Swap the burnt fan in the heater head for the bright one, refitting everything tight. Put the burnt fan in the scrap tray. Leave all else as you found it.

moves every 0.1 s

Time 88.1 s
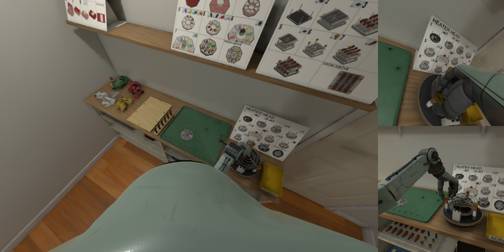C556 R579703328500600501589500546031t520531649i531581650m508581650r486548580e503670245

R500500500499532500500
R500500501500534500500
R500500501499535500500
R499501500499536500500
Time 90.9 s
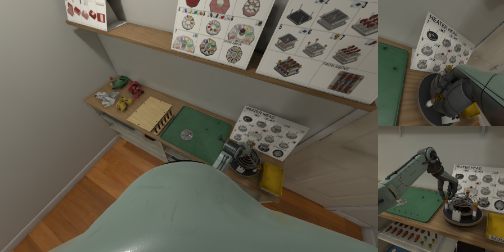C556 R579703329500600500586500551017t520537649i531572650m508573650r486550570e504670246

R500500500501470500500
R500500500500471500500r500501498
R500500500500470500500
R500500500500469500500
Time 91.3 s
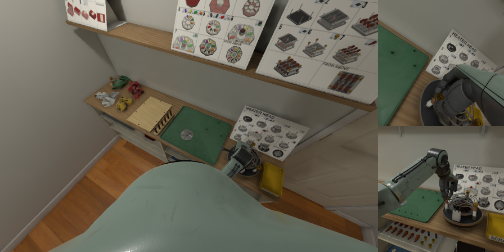C556 R579703329500600500555500584017t520537649i531572650m508573650r486551568e504670246

R501500500500469500500
R501500500500467500500
R500500500500465501500
R501500500500463501500
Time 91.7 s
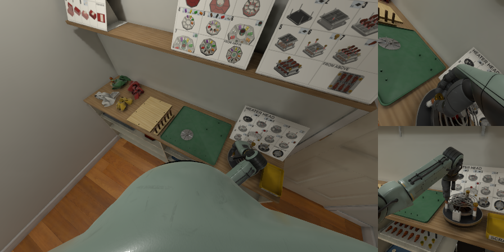C556 R579703329500600500506500600017t520537649i531572650m508573650r486551568e512669250

R501500500500462501500
R501500500500462500500
R500500500499462500500
R500500501499467501500
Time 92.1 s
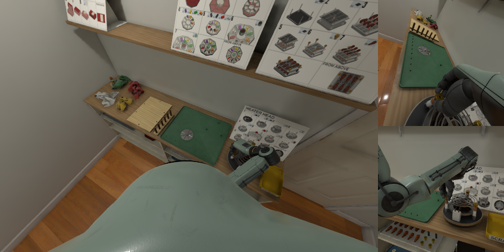C556 R579703328501600501452500587017t520537649i531572650m508573650r486551568e526666258

R501500501499475501500
R500500500499486500500
hold
R500500501
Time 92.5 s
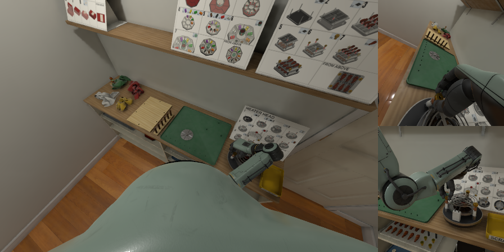C556 R579703328500600501437500578017t520537649i531572650m508573650r486551568e531663262

Rt499511497i499496498m500495498r500501499
Rt499508498i499497499m500496499
Rt500503500i500499500m500499500r499500500
R500500500500502500500t500499500i500500501m500500499r500499501
R500500500500510500500m500501500
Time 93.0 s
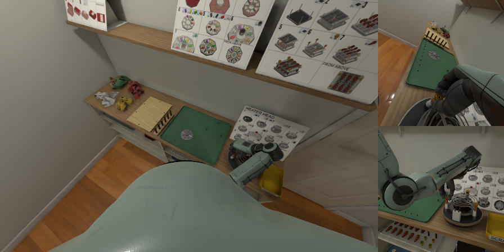C556 R579703329500600500439500580020t521535649i531573651m508574650r486551568e531663262

R500501500500520500500i500501500
R500501500500530500500t500499500i500501499m500501500
R499500500500536500500t500497500i500503499m500503500
R499500499500538500500t500494499i500508499m500507499r500499503
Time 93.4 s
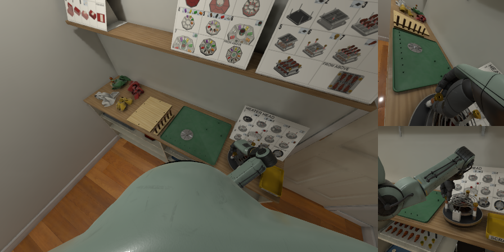C556 R579703329500600500482500598024t520533649i531575650m508576650r486550568e522667256

R499500500500539500500t499496500i500508500m500506500r500499506
R499500500500538499500t499499500i500505500r500498508
R500500500500536499500i500501500m500501500r500499507
R500500500501534499500i500499500r500499505
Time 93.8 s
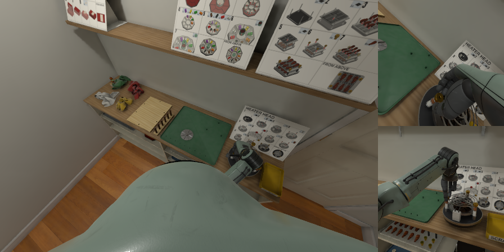C556 R579703329499600500538501593032t520531649i531582650m508581650r486548577e509669249

R500500500500532499500r500500503
R499500500500531499500
R499500500500531499500
R500500500500530499500
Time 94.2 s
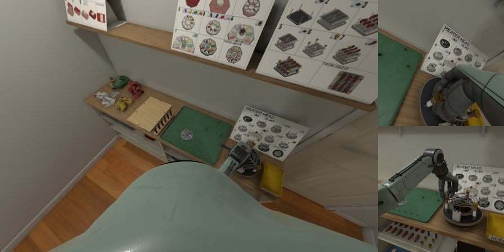C556 R579703329500600500576500565031t520531649i531581650m508581650r486548579e503670245

R500500500500530499500
R500500500500531500500
R500500500499531500500
R500501501499533500500
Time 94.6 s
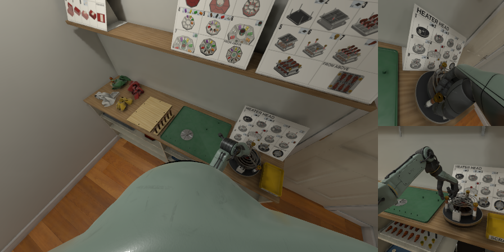C556 R579703328500600500597500523031t520531649i531581650m508581650r486548579e504669247

R500500501499535500500
R499500501499537500500
R499500501499537500500
R500500500499532501500
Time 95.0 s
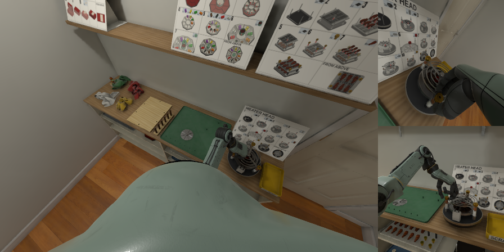C556 R579703329501600501595499469031t520531649i531581650m508581650r486548579e509668258

R500500500499525501500
R500500500499514501500
hold
hold
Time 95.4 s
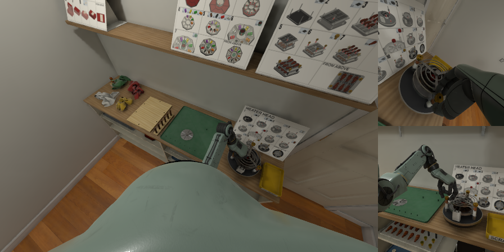C556 R579703329500600500588500453031t520531649i531581650m508581650r486548579e512667265

hold
Rt500504500i500497500m500497500
Rt500506500i500496500m500495500
Ri500496500
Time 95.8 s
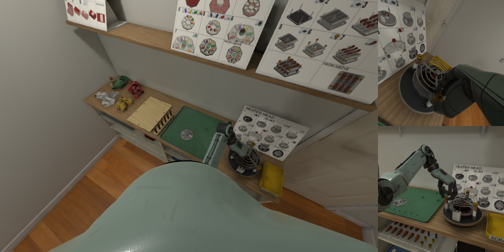C556 R579703328500600500588500453024t520535649i531578650m508577650r486548579e512667265

R500500500500499500500t500505500i500496500m500495500
Rt500500499i500496500m500495500
Ri500495500m500495500
Rt500499500i500495500m500500499
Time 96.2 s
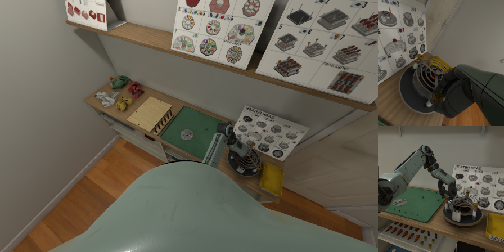C556 R579703329500600500589500453019t520535648i531573650m508573650r486548579e512667265

R500500500500498500500i499500500m500499499
R499500500500489500500t500506499i499499499m500497499
R499500500500480500500t501510498i499497499m500495499r500500496
R499500500501471500500t501508498
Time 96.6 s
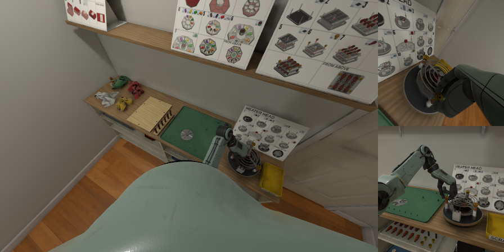C556 R579703329500600499596500474017t520537649i531573650m508573650r486548577e510668261

R500500500501464500500t500508498i499496499m500495498
R500500500501463500500t500509497i499495498m500494497r500500497
R500500500501464500500t500511497i499494498m500493497r500500497
R500500500501466499500t500512497r500501497
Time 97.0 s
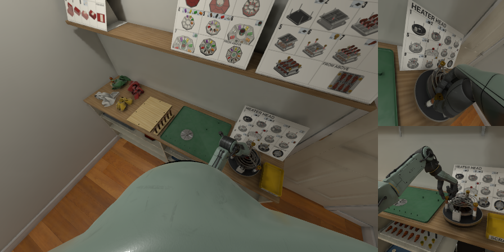C556 R579703329499600499596501528016t520537648i530572650m508572649r486548573e505669249

R500500500501468499500r500501497
R500500500501469500500r500501497
R500500500500470500500
R500500500500471500500r500501497
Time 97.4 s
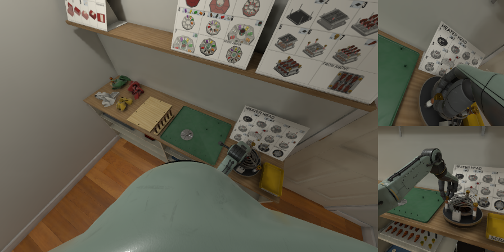C556 R579703329500600499573500569016t520537648i531572650m508572649r486550570e503670245

R500500500500470500500
R500500500500469500500
R500500500500469500500r500501499
R500500500500467501500
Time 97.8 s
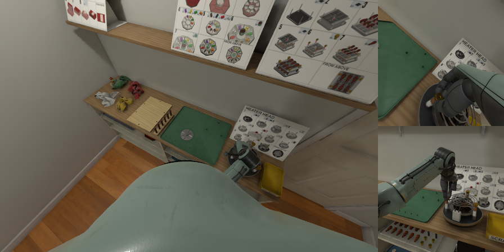C556 R579703329501600500533500594016t520537649i531572650m508572649r486551568e507669248

R500500500500465501500
R500500500500464500500
R500500500500462500500
R500500500500461501500
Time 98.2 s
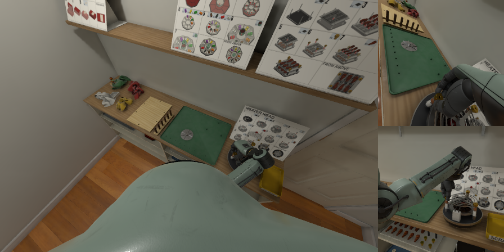C556 R579703329501600500477500597016t520537649i531572650m508572649r486551567e519668254

R500500500499462501500
R500500500499468501500
R500500500500475501500
R500500500500486500500
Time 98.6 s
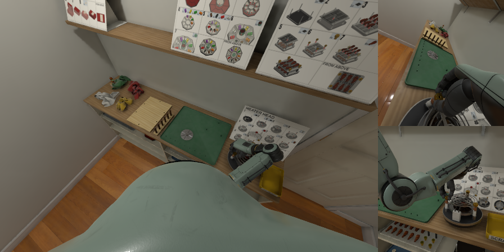C556 R579703328500600501438499578016t520537649i531572650m508572649r486551567e531663262

R499500500499496500500
Rt499510497i499496499m499495498
Rt498507498i499497499m499496499
Rt499506498
Rt500502500i500499500m501499500
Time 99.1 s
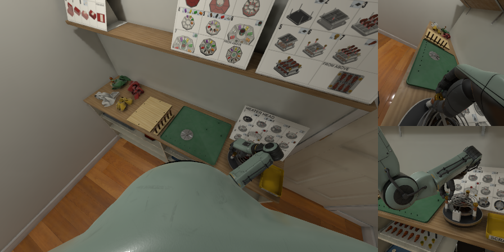C556 R579703329500600500437500578017t519536648i530572650m507572650r486551567e532663262

R500500500500502500500t501500500i501500500m501500500
R500500500500510500500t501500500i500501500m501501500
R500500500500520500500t501500500i500501500m500501500
R500500499500530500500t500499500i500501500m500501500
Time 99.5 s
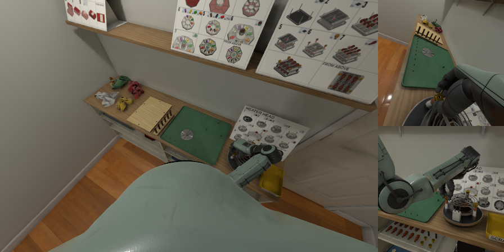C556 R579703329500600500455500589020t520535649i531574650m508573650r486551567e528665260

R500500499500536499500t500497500i500503500m500503500
R499500500500539499500t500495500i500507500m500507500r500499503
R499500500500539499500i499507500m500507500r500497507
R500500500500537499500t500499500i500504500r500498509
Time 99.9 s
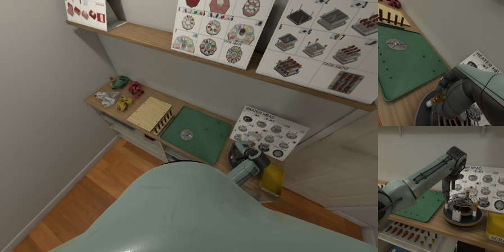C556 R579703328500600499511501599032t520530649i531581650m508581650r486549572e515668252

R500500500501536499500m500501500r500498507
R500500500501534499500r500500505
R499500500500532499500r500500503
R499500501500531499500
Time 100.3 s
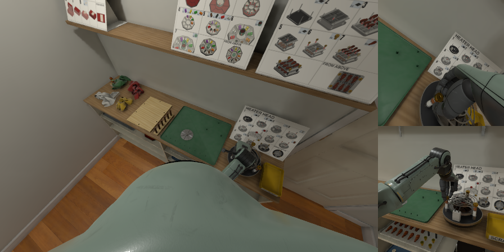C556 R579703328500600500559500581031t520531649i531581650m508581650r486548579e505670246

R500500501500531499500r500500501
R500500500500530500500
R500500500500530500500
R500500500500531499500
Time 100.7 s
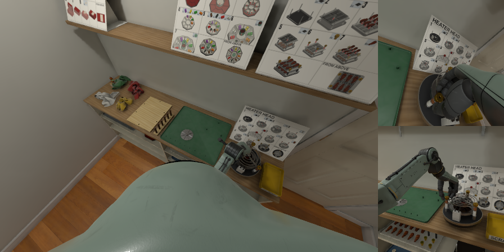C556 R579703328500600501589500546031t520531649i531581650m508581650r486548579e503670245

R500500501499531499500
R500501501499533500500
R500500501500535500500
R500500500499537500500
